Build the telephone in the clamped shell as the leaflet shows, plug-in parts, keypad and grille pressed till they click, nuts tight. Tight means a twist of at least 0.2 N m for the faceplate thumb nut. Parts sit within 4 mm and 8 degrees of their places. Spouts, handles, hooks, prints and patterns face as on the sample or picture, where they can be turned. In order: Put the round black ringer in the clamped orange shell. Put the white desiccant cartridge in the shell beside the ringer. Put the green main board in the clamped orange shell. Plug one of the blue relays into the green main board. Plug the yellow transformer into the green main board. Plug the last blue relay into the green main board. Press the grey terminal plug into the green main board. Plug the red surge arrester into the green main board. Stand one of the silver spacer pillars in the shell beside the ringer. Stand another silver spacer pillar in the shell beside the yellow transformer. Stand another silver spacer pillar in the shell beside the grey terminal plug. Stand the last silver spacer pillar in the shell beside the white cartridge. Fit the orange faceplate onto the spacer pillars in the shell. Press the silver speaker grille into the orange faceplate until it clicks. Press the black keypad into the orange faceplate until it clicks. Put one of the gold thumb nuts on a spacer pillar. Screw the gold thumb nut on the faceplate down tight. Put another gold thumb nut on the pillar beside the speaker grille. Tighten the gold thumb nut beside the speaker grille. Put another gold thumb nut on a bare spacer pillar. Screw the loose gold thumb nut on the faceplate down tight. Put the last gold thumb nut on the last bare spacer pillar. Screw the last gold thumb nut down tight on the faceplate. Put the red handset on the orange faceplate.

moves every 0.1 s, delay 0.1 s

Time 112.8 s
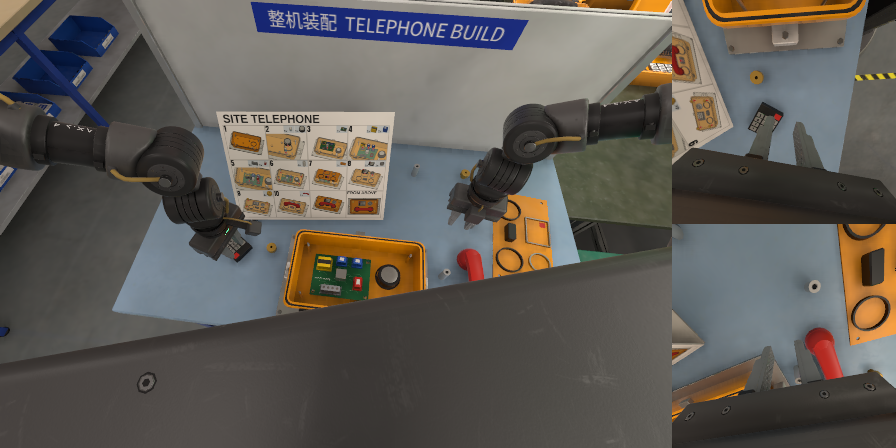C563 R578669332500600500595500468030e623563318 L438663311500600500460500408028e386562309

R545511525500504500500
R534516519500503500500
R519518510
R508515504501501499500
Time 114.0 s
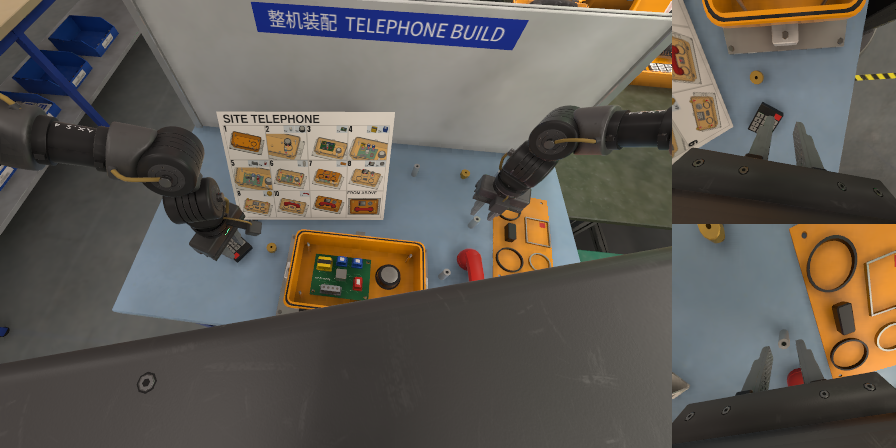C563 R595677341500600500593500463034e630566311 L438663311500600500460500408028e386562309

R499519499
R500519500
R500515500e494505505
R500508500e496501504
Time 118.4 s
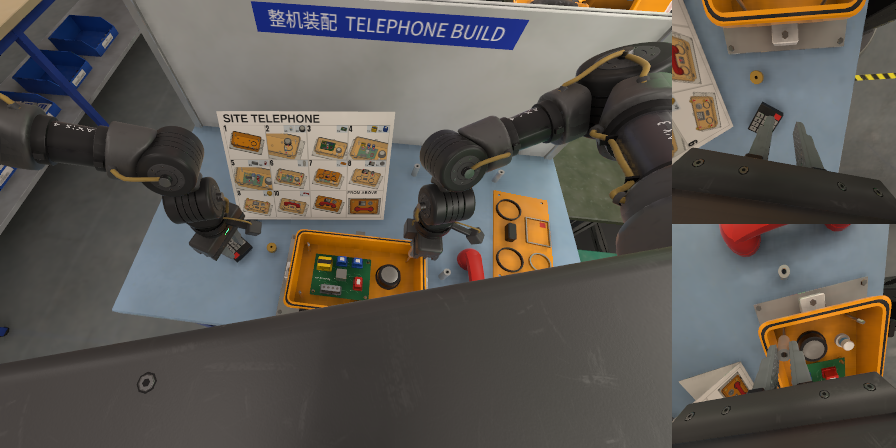C563 R544667312500600500488500401016e596574333 L438662311500600500460500408028e386562309

R500516500
R500519500
R500521500501500501500
R500520500e501512495
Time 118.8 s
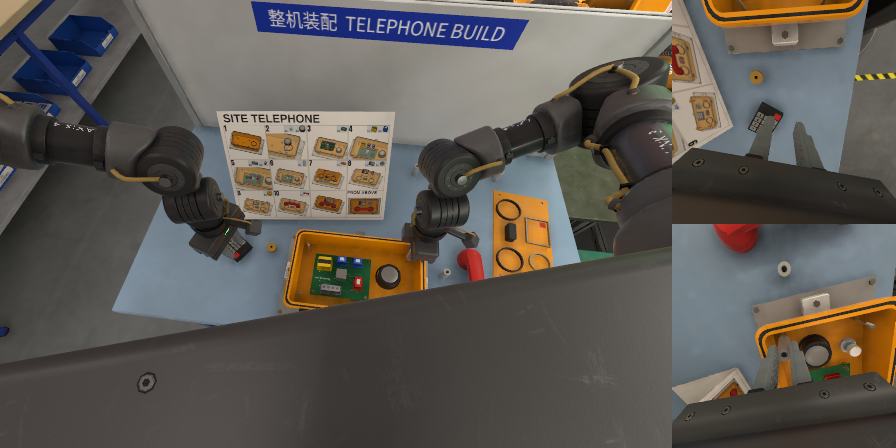C563 R544672312500600500488500401016e596578332 L438662311500600500460500408028e386562309

R500518500
R500514500500500500500
R500510500
hold
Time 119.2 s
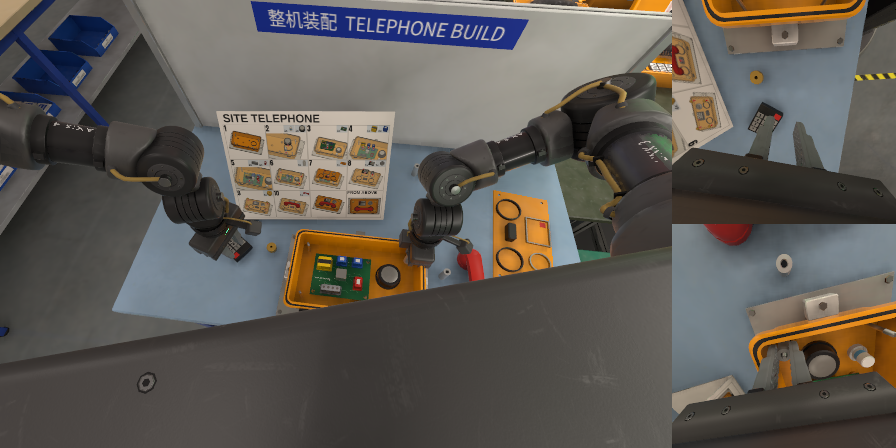C563 R544679312500600500488500401016e596582331 L438662312500600500460500408028e386562309

hold
R500501500500500500510
R500501500500500500508
hold
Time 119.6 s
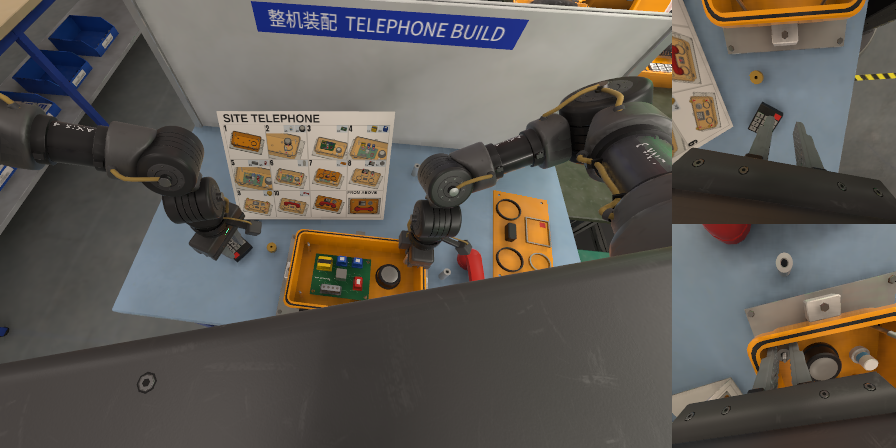C563 R544680312500600500488500401023e597583330 L438662312500600500460500408028e386562309

hold
hold
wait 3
R500493500 L496496500
R500483501 L490492499
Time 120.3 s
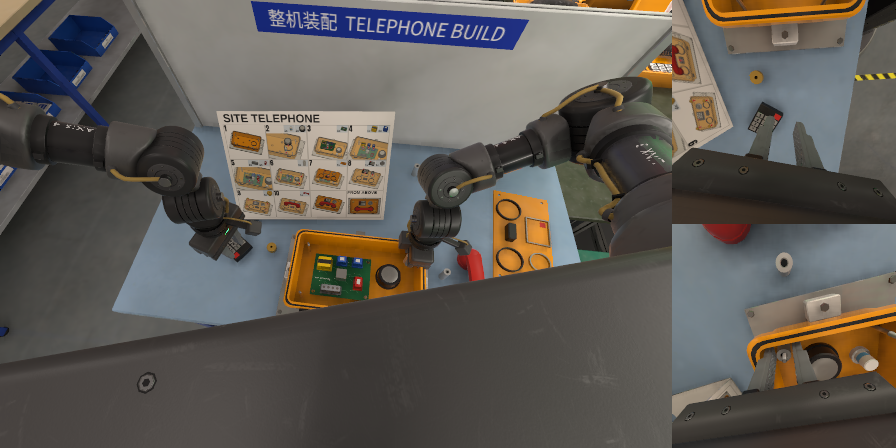C563 R544680312500600500488500401024e596583330 L438662311500600500460500408028e386562309

R500467501 L477491496
R503457503500498500500 L462493493
R517459516500489500500 L447496491
R534471530500480500500 L439499490e449491459
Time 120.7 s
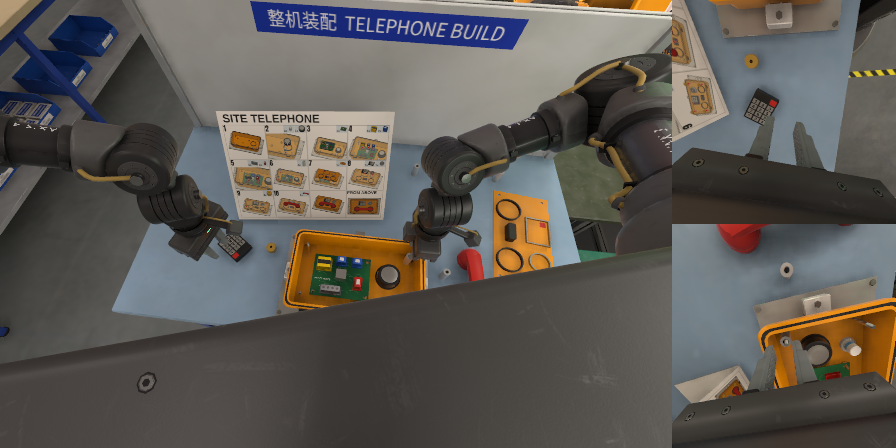C563 R546666314499600500493500400024e600573332 L425659309500600500460500408028e374559301

R548485541500473500500 L441500490e452493456
R553495545500471500500 L449500491500501500500e461494459
R553500547500470500500 L458502492e470497465
R553500548500469500500 L466505494e479497474
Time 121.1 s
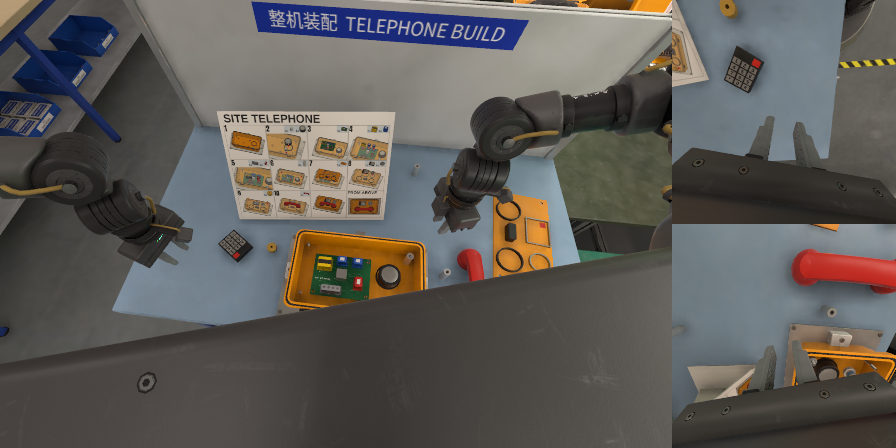C563 R563662329500600500525500403024e615565325 L406659306500600500459500409028e360557289

R552499547501469500500 L478508497e488502484
R552500547501469500500 L490509499e496505494
R553501547501469500500 L498507500
R554501547501468500500e503493499
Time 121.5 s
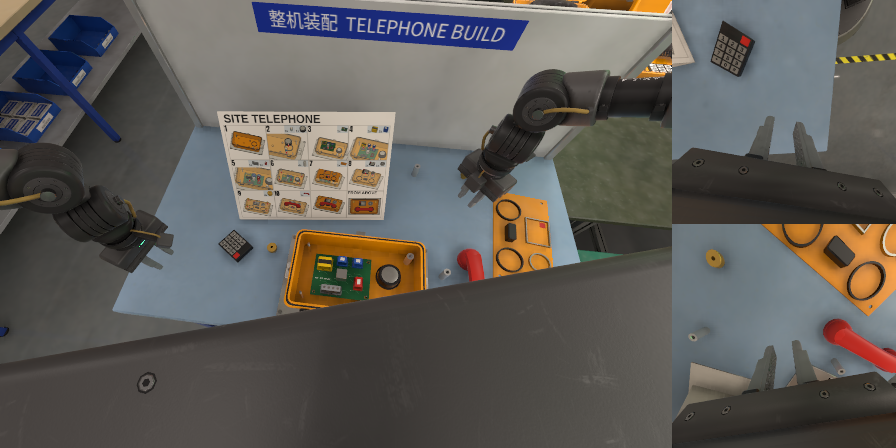C563 R583662347500600499561500421024e625560318 L399662305500600500459500409028e355557281

R553499547501469500500e498492503
R552499546501469499500e491493509
R552500547501469499500
R551502546501469499500
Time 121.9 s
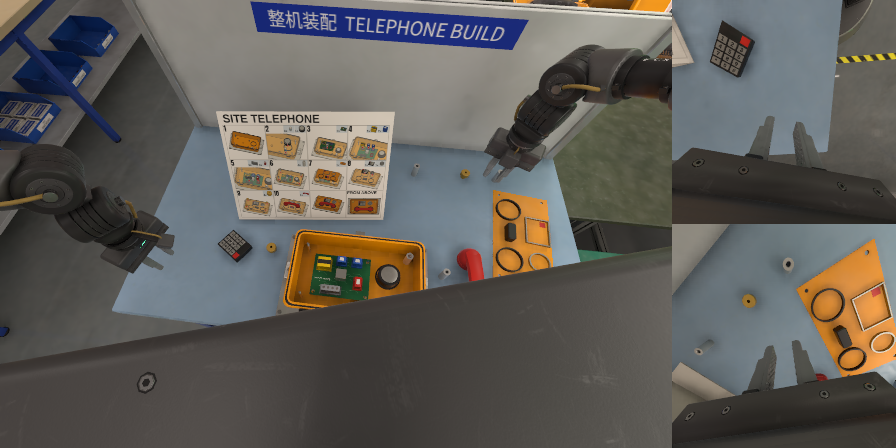C563 R603663364499600499587500452024e624558318 L398663305500600500459500409028e355558281

R547509543501472499500
R540518536501476499500
R526527523501484499500
R511531511501492499500
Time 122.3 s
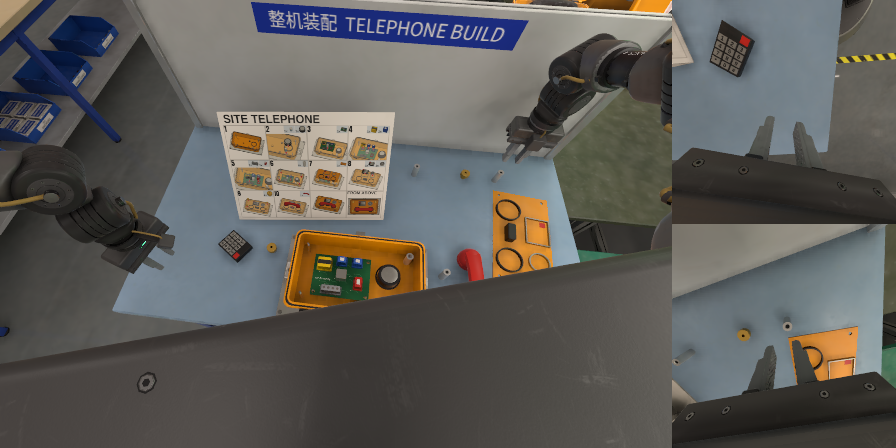C563 R621667380499600499599500484024e614562326 L398663305500600500459500409028e355558281

R502527502
R499519499
R499510499500500500500
hold
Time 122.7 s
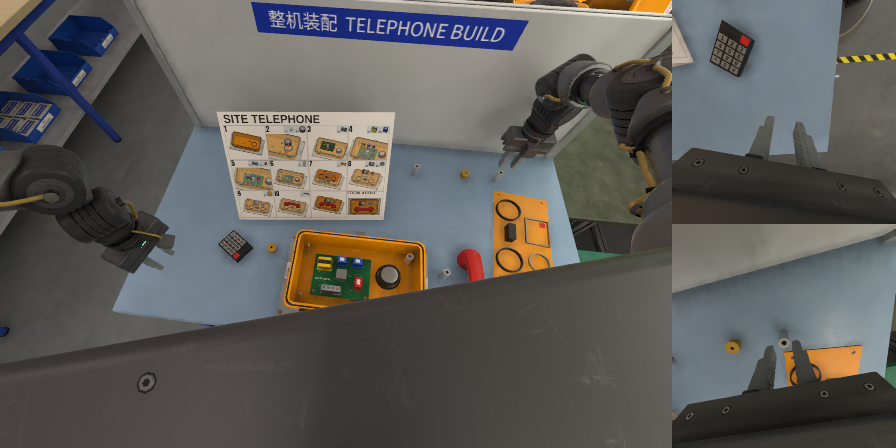C563 R622677381500600500599500488024e606573329 L398663305500600500459500409028e355558281

hold
hold
R500500500
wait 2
R500500500500500500510
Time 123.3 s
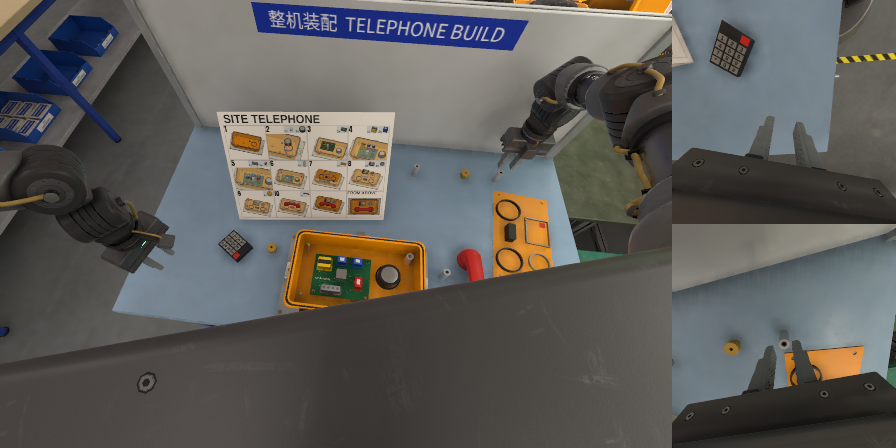C563 R622677381500600500599500488024e605574329 L398663305500600500459500409028e355558281

hold
hold
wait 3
R500503499
R499507498
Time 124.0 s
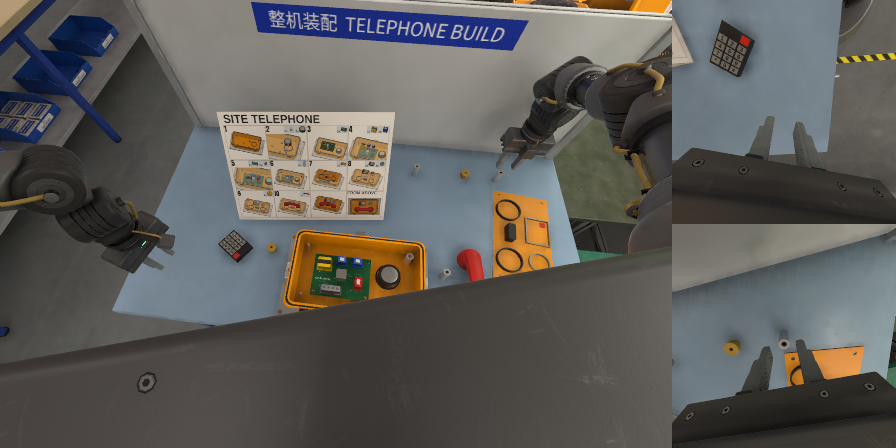C563 R622677381500600500599500488034e605574329 L398663305500600500459500409028e355558281

R499513498
R499519498
R500519499
R500515499
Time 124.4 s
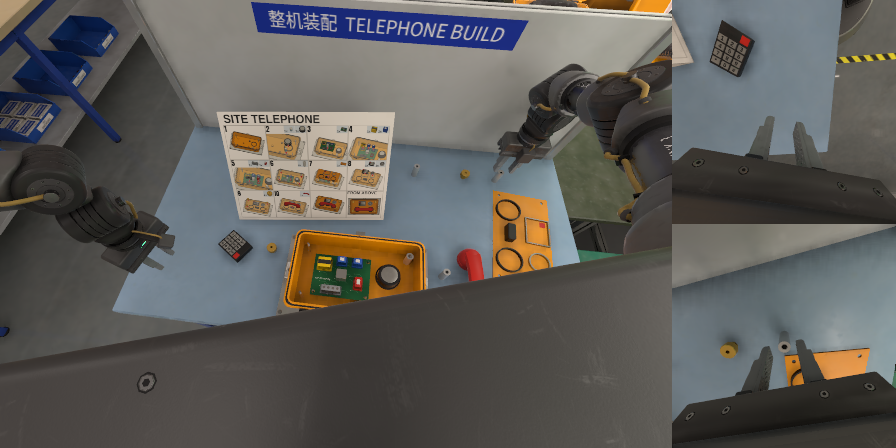C563 R622683380500600500599500488034e602580329 L398663305500600500459500409028e355558281

R500508500501500499500
hold
R500501500
hold
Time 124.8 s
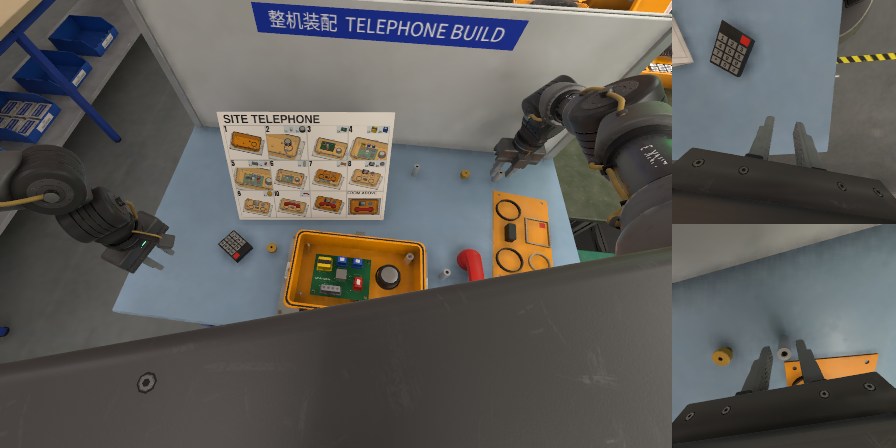C563 R622686380500600500599500488034e601582328 L398663305500600500459500409028e355558281

hold
R500500500500500500474
hold
hold
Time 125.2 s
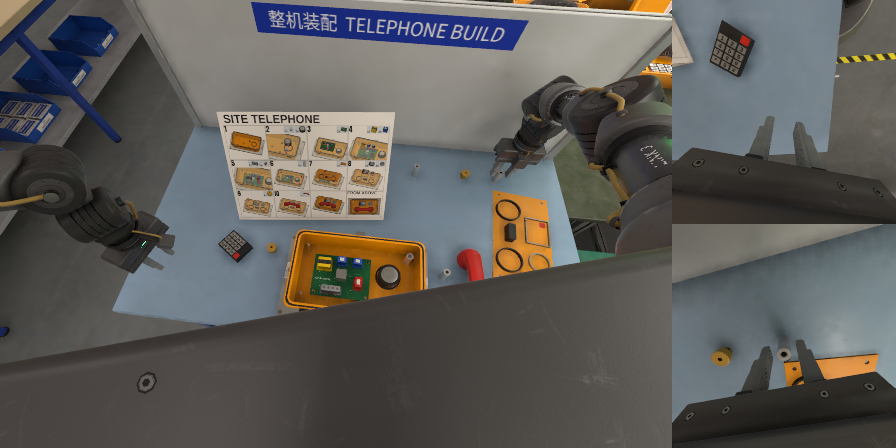C563 R622686380500600500599500488023e601582328 L398663305500600500459500409028e355558281

hold
hold
hold
R499491500
R497481499
